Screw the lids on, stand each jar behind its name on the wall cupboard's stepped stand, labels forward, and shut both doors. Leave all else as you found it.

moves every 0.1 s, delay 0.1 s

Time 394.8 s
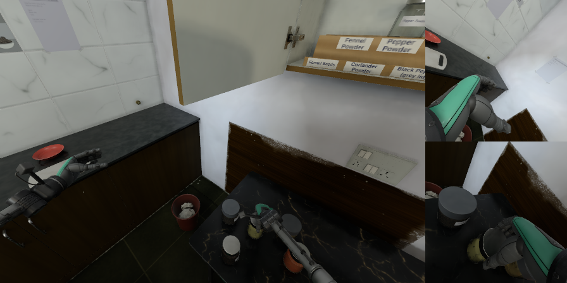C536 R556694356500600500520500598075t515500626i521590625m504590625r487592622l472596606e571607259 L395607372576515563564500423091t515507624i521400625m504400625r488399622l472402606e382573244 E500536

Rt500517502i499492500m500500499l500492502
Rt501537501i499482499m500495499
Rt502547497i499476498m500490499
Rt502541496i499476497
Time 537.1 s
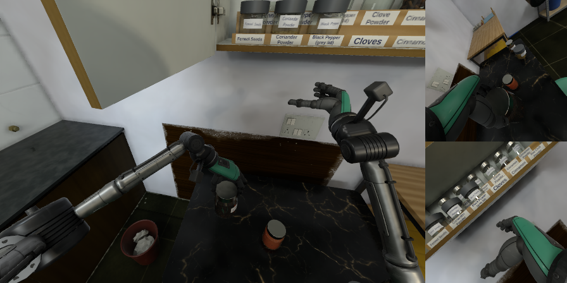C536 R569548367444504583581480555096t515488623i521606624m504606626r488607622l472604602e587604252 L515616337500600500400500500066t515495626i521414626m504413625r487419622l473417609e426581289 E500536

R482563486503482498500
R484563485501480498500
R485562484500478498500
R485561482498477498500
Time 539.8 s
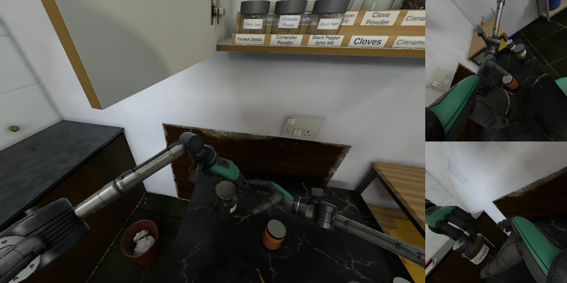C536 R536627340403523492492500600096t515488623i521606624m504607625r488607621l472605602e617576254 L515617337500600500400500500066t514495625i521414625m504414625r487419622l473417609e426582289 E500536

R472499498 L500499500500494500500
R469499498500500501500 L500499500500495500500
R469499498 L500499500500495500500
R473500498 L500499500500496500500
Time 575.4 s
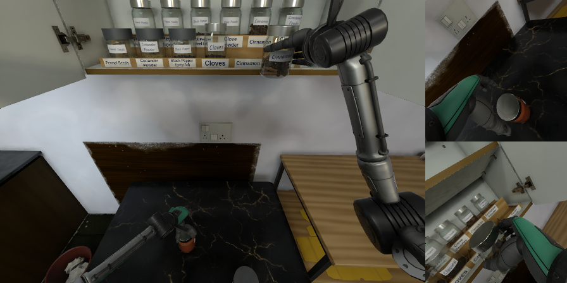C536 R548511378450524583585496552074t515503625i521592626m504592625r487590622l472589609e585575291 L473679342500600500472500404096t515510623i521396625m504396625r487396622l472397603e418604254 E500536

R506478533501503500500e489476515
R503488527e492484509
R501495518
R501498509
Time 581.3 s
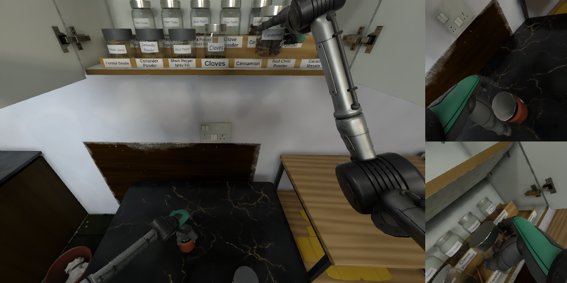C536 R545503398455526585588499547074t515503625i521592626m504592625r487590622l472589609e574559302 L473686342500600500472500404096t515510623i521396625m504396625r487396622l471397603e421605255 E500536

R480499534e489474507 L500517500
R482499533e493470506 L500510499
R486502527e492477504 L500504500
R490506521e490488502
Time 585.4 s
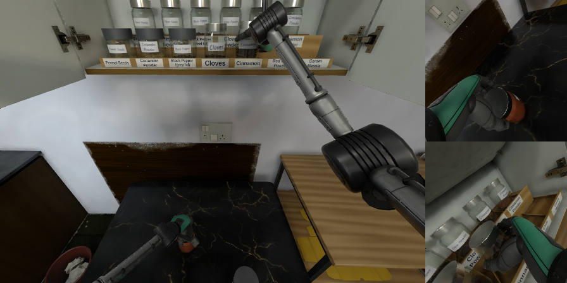C536 R533512418455527585588500547074t515503625i521591626m504592625r487590622l472589609e567549305 L473695342499600500472500404074t515497625i521409626m504406625r487404622l473403606e426606256 E500536

R500505499 Lt500501500i500511500m500512500r500511500l500510503
R500505499 Lt501485500i500505500m500501500r500505500l500507502
R500499499 Lt502465496i499511500m500503500
Lt504448488i499519498m500507499
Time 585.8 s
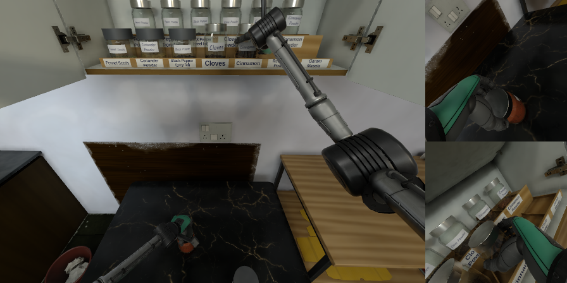C536 R533513418455526585588499547074t515503625i522591626m504592625r488590622l472589609e568550305 L473695342499600500472500404067t515496625i521413626m504413625r487415622l473416611e426606256 E500536

Li499524498m500512498
Li499528497m500516498r500502500l499498499
Lt503457488i499529497m501517498l499498499
Lt503456488l499497498
Rt502543493i499476499 Lr501506499
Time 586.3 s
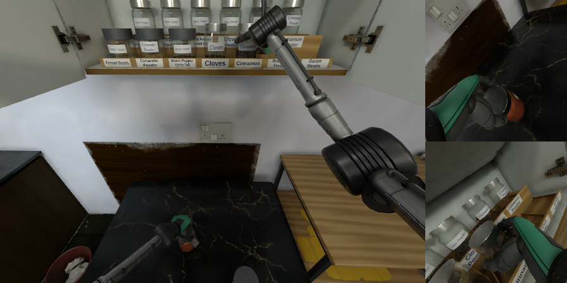C536 R533513418455527585588499547074t515503625i521591626m504592625r487590622l472589609e568550305 L473695342499600500472500404065t515490625i521410626m504409625r487415622l474418611e426606256 E500536

Rt501521499i499489500m500494500r500497500l500501500 L500496500
Rt500499500i501500500m500500501r500501500l500501500 L500490500
Ri501501500m500501500 L501479500
Rt500499500i500502500m500502500r500502500l500501500 L503468500500501500500
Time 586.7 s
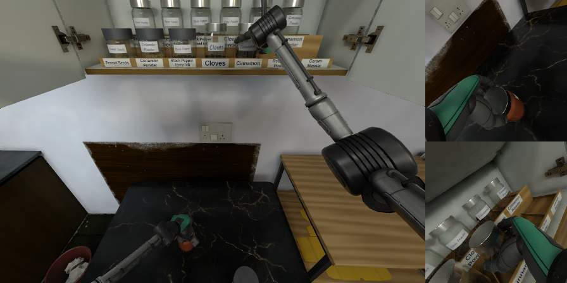C536 R533513417455527585588499547076t515501624i521592626m504593626r487590622l472589609e568550305 L473693342499600500472500404065t516490625i521410626m504410625r487416622l474417611e425606255 E500536

Rt501500500i500502500m500502499r500503500l500503499 L507456500500503500500
R501499499t501498500i500503500m500503500r500504500l500504499 L512448499500505500500
R502499496t500492500i500504501m500507500r500508500l500509496 L519443499500508500500
R504498492t500493500i500506500m500505500 L526442499500511500500
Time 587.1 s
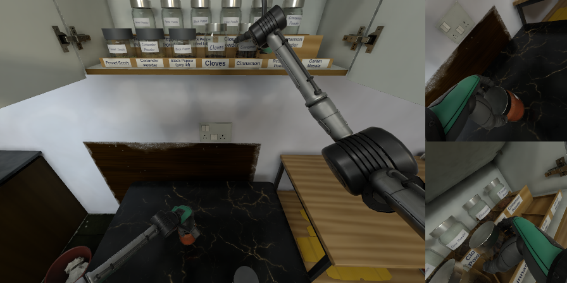C536 R533512417455527585588499547083t515498624i521596626m504596626r487595622l473592608e568550305 L477674342499600501467500405065t516490625i521410626m504410625r487416621l473417611e419604254 E500536

R508496486t500497500i500503500l499507497 L532442499500513500500
R512494479i500501499 L535443498500515500500t502456487m501517497l499497498e497490522
R513493470 L537444497499517500500
R514492461 L539446497499518500500
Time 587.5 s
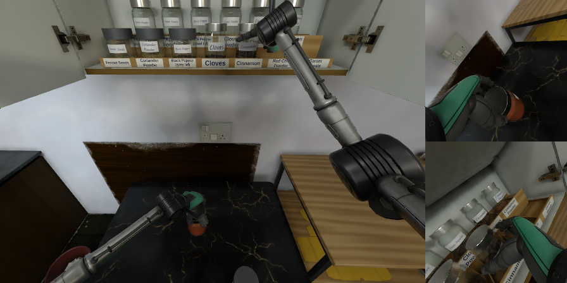C536 R536511411455527585588499547092t515493624i521600626m504600625r487600622l472600605e572553304 L489651341499600501450501413065t516490625i521410626m504410625r487416621l473417611e416601260 E500536

R512498454501499500500e527518488 L540446497500519499500
R510507451502497500500 L541446496500520499500
R506522453504495500500 L537450496500519500500
R504536457506493499500 L533456496500517500500t501456488r500503500l499497498
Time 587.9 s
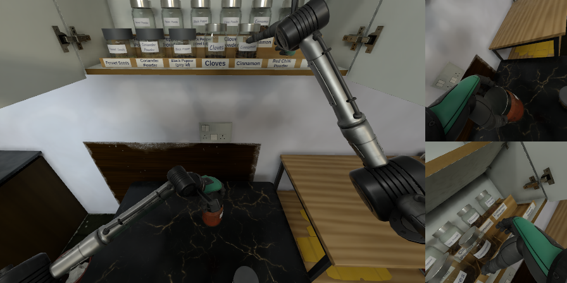C536 R541511392453525585587498549092t515493624i521600625m504600625r487600622l472600605e582561299 L506630340500600501428500430065t516491624i521411626m504410625r488417621l474418611e420596271 E500536

R503550464508490499500e538545455 L525466497500513500500
R502559470508487499500e540543445 L518476498500509499500
R502565475507485500500e538536439 L510486499500505499500t502458489i499527497m501516498r501505500l499496498
R502566477506484500500e535527436
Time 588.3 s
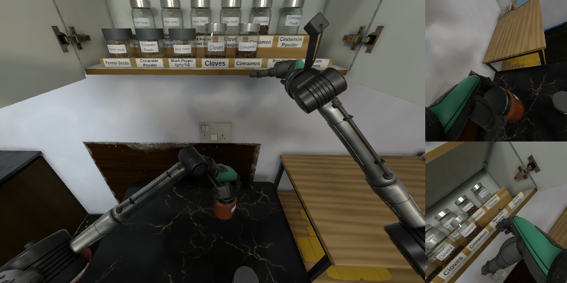C536 R542532378441517579579491560093t515493624i521600625m504600625r487600622l472600605e596578282 L515617338500600501418500443065t514491624i522411626m504410625r487416622l474418611e426592280 E500536

R503565478505482499500e533514437 Lt502459490i499526497m500515498l499496498
R504565478503481499500e530504442 Lm500515498r500504500
R505565478501480499500e527495450 Lt502459490i498525498l499497498
R506565478500479499500e524488459 Ll499497498
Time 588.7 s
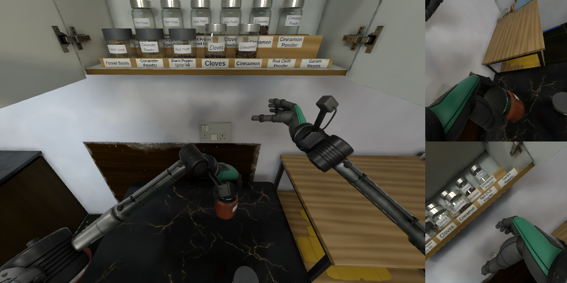C536 R543559368424513563562487577093t515493624i521600625m504600625r487600622l472600605e610585257 L515617339500600501417501444065t514491624i522411625m504410625r487416622l474418611e427592281 E500536

R506563478499478499500 Ll499497498
R505563477498478498500
R502562476497479498500
R499562476496480498500
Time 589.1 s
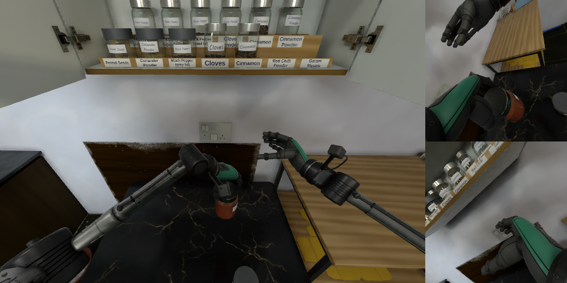C536 R544586358408515537535487593093t515493624i521600625m504600625r487600622l472600605e618579244 L515617339500600501417501444065t514491624i521411626m504410625r487416622l474418611e427592281 E500536

R495561477495480498500 Lt503458490l499496498
R490561478494480497500
R486556480494482497500e493504518
R485549482494485497500e490510516
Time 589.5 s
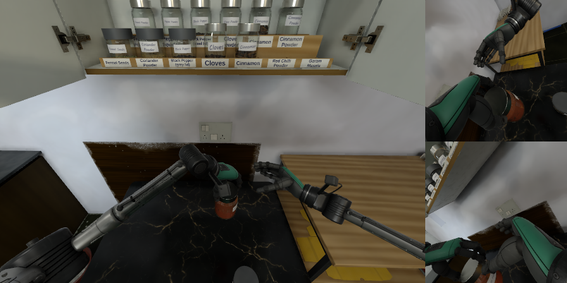C536 R541612347402519509508494599093t515493624i521600625m504600625r487600622l472600605e620575247 L515617339500600501417501444065t515491624i521411626m504410625r487416622l474418611e427592281 E500536

R486537486495488497500e490509513
R490525491497492498500e492507511 Lt503458489i499526497l499497498
R494513495499495499500
R498506498499498499500
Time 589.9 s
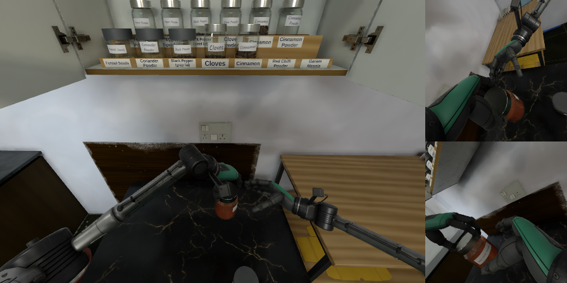C536 R536626341403522493493500600093t515493624i521600625m504600625r487600622l472600605e616579253 L515617339500600501417501444065t515491624i521411625m504410625r487417622l474418611e427592281 E500536

hold
hold
R499499500i500501500m500501500r500501500l500501500
R494499500t500494499i500506499m500506500r500507500l500505497
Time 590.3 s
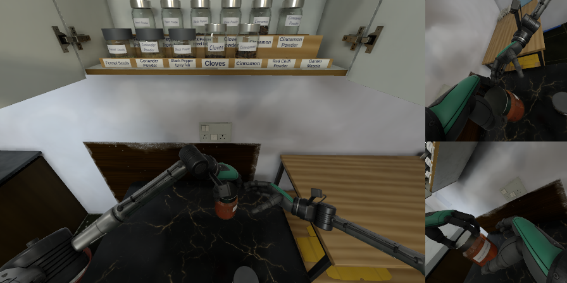C536 R536627341403522492491500600093t515493624i521600625m504600625r487600622l472600605e616579254 L515617339500600501417501444065t515491624i521411625m504410625r487417622l474418611e427592281 E500536

R488500499t500493498i500507498m500508499r500508499
R480500499t500494498
R473500500501500500500l500504497
R470500499
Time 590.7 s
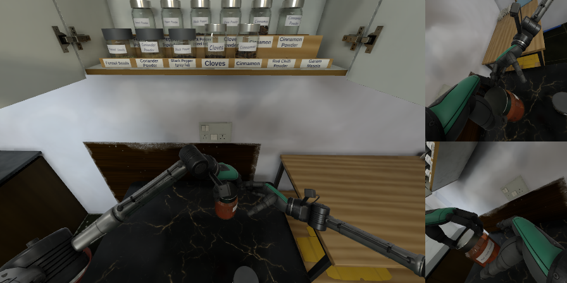C536 R530627341403522492491500600096t515486622i521604625m504608625r487608621l472603603e615580255 L515617339500600501417501444065t515491624i521411625m504410625r487417622l474418611e427592281 E500536

R471500498
R473500498l499504498
R476500498
R482500498
